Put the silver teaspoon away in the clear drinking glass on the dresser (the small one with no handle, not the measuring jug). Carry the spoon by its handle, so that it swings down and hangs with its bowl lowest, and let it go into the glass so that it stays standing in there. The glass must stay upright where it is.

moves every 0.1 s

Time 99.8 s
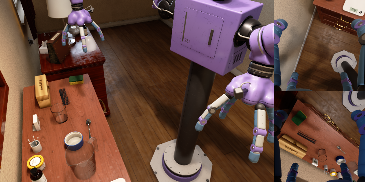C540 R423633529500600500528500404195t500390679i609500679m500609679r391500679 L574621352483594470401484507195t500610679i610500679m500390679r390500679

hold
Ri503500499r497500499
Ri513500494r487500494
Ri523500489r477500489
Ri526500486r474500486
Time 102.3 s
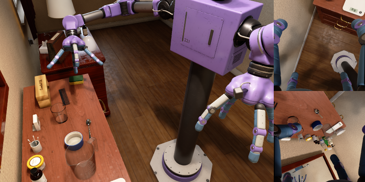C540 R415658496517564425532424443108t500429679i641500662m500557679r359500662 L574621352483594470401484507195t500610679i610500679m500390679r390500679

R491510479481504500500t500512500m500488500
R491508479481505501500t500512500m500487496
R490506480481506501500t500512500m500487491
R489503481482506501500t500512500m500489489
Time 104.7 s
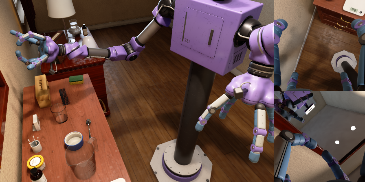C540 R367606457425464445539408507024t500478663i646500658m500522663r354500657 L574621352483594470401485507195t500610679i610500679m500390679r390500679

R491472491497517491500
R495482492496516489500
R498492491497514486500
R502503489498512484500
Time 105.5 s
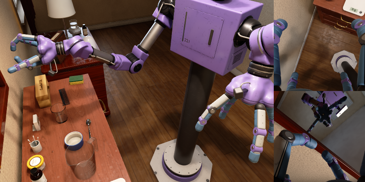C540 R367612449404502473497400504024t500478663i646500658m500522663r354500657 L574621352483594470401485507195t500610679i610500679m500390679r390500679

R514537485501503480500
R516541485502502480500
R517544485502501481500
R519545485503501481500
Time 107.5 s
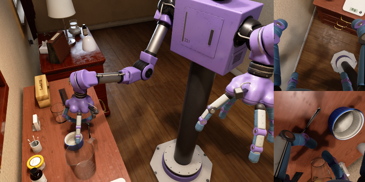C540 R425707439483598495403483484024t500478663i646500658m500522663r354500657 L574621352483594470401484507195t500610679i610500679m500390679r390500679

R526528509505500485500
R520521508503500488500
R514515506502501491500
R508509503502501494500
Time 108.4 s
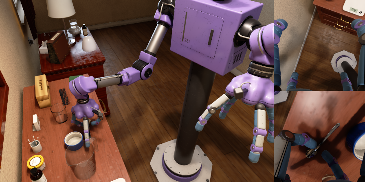C540 R434715442500600500401500484024t500478663i646500658m500522663r354500657 L574621352483594470401484507195t500610679i610500679m500390679r390500679

R499504499500499500500
R499505498
R499505498
R499505499
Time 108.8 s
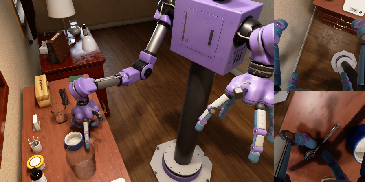C540 R434718441500600500401500483024t500478663i646500658m500522663r354500657 L574621352483594470401484507195t500610679i610500679m500390679r390500679

R499506500
R500506500
R500506500
R500506500
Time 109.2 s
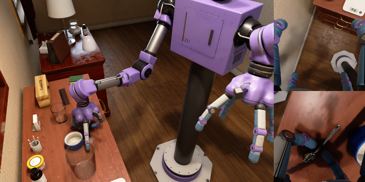C540 R434720441500600500401500483024t500478663i646500658m500522663r354500657 L574621352483594470401484507195t500610679i610500679m500390679r390500679

R500506500
R500506500
R500506500
R500506500
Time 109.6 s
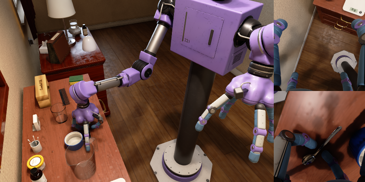C540 R434722441500600500401500483023t500479662i646500658m500521662r354500657 L574621352483594470401484507195t500610679i610500679m500390679r390500679

R500500500
hold
Rt500499501
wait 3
R501500500t500505500m500495500
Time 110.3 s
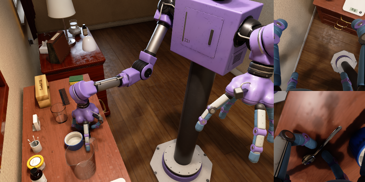C540 R434722441500600500401500483023t500479663i646500658m500522663r354500657 L574621352483594470401484507195t500610679i610500679m500390679r390500679

hold
Rt500505500m500495500
Rt500505500m500495500
Rt500505500m500495500
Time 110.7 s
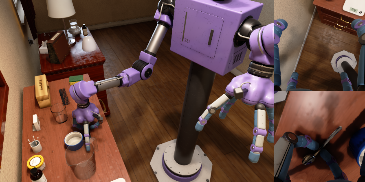C540 R434722441500600500401500483010t500486663i646500658m500515663r354500657 L574621352483594470401484507195t500610679i610500679m500390679r390500679

Rt500505500m500495500
Rt500505500m500495500
Rt500505500m500495500
Rt500500499i499500501m500498499r501500501
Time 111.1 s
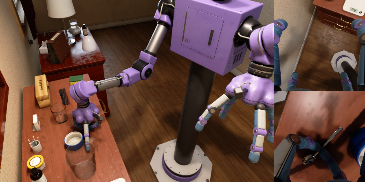C540 R434722441500600500401500483002t500490664i646500658m500512664r354500657 L574621352483594470401484507195t500610679i610500679m500390679r390500679

Ri496500503m500499498r504500503
Rt500500498i495500504r505500504
Ri495500504r505500504
hold
hold
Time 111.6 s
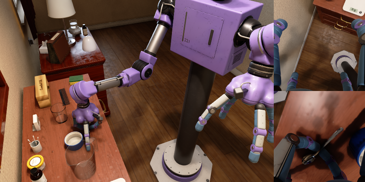C540 R434722441500600500401500483003t500489663i640500662m500512662r360500662 L574621352483594470401484507195t500610679i610500679m500390679r390500679

R500498500
R500496500i499500501r501500501
R500492500
R500489500
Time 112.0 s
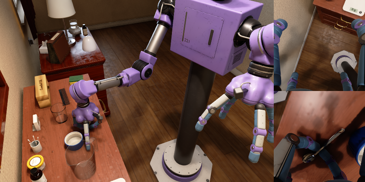C540 R434720441500600500401500483003t500489663i640500663m500512663r360500663 L574621352483594470401484507195t500610679i610500679m500390679r390500679

R500485500
R500482500
R500479500
R499477500
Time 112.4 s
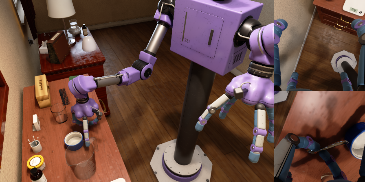C540 R434713441500600500401500483003t500489663i639500663m500512663r361500663 L574621352483594470401484507195t500610679i610500679m500390679r390500679

R498473501500502500500
R496468501500505500500
R492468503499508499500
R489469504498510499500
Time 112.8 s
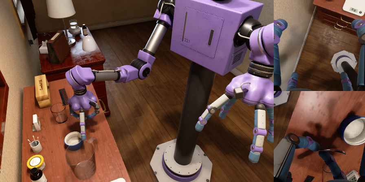C540 R432700442500600499401500490003t500489663i639500663m500512663r361500663 L574621352483594470401484507195t500610679i610500679m500390679r390500679

R485471506497511499500
R482472507496511500500
R479475508495511500500
R477477510494512500500
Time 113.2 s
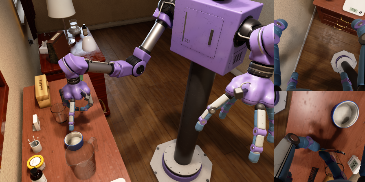C540 R425688444499600493400500506003t500489663i639500663m500512663r361500663 L574621352483594470401484507195t500610679i610500679m500390679r390500679

R473479511493512501500
R471482512492511501500
R469485513490511502500
R467488514489511503500
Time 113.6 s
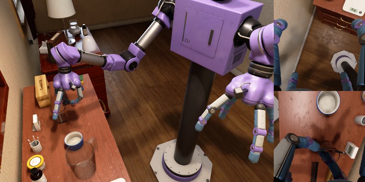C540 R413680449496598482403500524003t500489663i639500663m500512663r361500663 L574621352483594470401484507195t500610679i610500679m500390679r390500679

R465492515488511504500
R464495514488511505500
R468498513487511506500
R473500511486511507500
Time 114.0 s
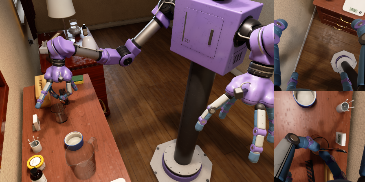C540 R398677454486593467408500539003t500489663i639500663m500512663r361500663 L574621352483594470401484507195t500610679i610500679m500390679r390500679

R479501510488509506500
R485502507491507505500
R492502503495504504500
R498501501498501502500
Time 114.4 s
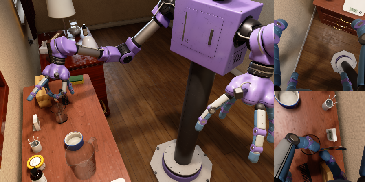C540 R390678456476587457413500549003t500489663i639500663m500512663r361500663 L574621352483594470401484507195t500610679i610500679m500390679r390500679

hold
hold
hold
hold
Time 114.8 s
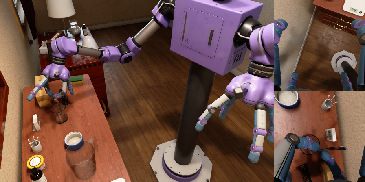C540 R390678456476586456413500549003t500489663i639500663m500512663r361500663 L574621352483594470401484507195t500610679i610500679m500390679r390500679

R499506499
R498513499
R497521498
R496526498
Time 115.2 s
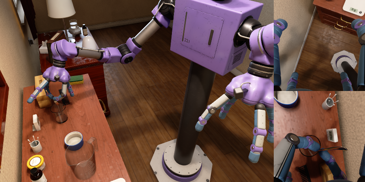C540 R390683456476587456413500549003t500489663i639500663m500512663r361500663 L574621352483594470401484507195t500610679i610500679m500390679r390500679

R497528498
R499528499
R500525500
R501520500
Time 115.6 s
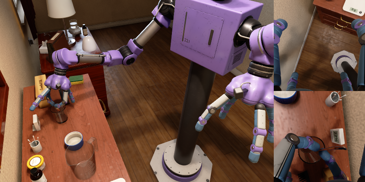C540 R389694455476587456413500548003t500489663i639500663m500512663r361500663 L574621352483594470401484507195t500610679i610500679m500390679r390500679

R500515500
R500510500
R500505500
hold
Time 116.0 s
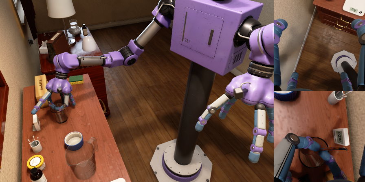C540 R389699455476587456413500548003t500489663i639500663m500512663r361500663 L574621352483594470401484507195t500610679i610500679m500390679r390500679

hold
hold
hold
Rt500499500m500499500
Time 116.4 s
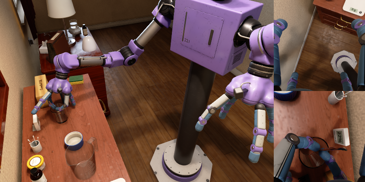C540 R389699455476587456413500549003t500489663i639500663m500512663r361500663 L574621352483594470401484507195t500610679i610500679m500390679r390500679

Rt500498500m500502500
Rt500495500m500505500
Rt500493500i502500499m500508500r498500499
Rt500494500i504500497r496500497
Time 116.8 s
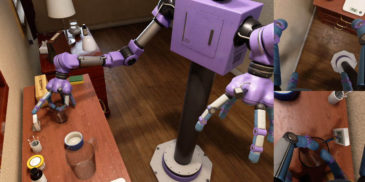C540 R389699455476586456413500549012t500484663i640500663m500516662r360500663 L574621352483594470401484507195t500610679i610500679m500390679r390500679

Ri505500496r495500496
hold
R500498500t500498500i503500497m500502500r497500497
R500495500t500498500m500502500
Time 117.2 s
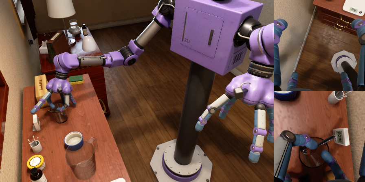C540 R389699455476587456413500549020t500480663i645500659m500520663r355500659 L574621352483594470401484507195t500610679i610500679m500390679r390500679

R500489500t500493500m500507500
R501481501i504500497r496500497
R502473504
R505468509i503500497r497500497
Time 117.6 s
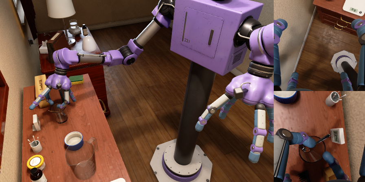C540 R389691456475586456413500549033t500473663i645500658m500526663r355500658 L574621352483594470401484507195t500610679i610500679m500390679r390500679

R508466514i501500499r499500499
R511466520
R513470523
R514476524
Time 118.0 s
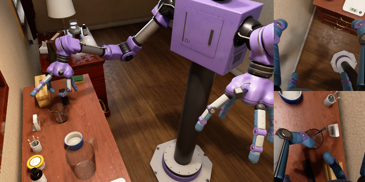C540 R393677464475586456413499549034t500473663i646500657m500527663r354500657 L574621352483594470401484507195t500610679i610500679m500390679r390500679

R512484520
R508489514
R505495508
R502498504
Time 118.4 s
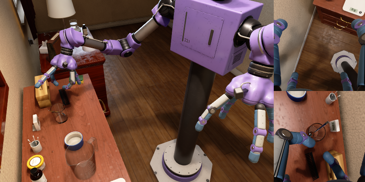C540 R397672470475586456413500549034t500473663i646500657m500527663r354500657 L574621352483594470401484507195t500610679i610500679m500390679r390500679

hold
hold
hold
hold
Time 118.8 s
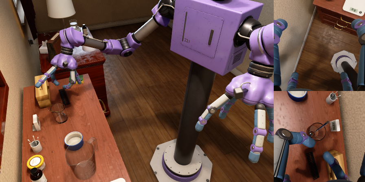C540 R397672471476586456413500549034t500473663i646500657m500527663r354500657 L574621352483594470401484507195t500610679i610500679m500390679r390500679

hold
hold
hold
hold
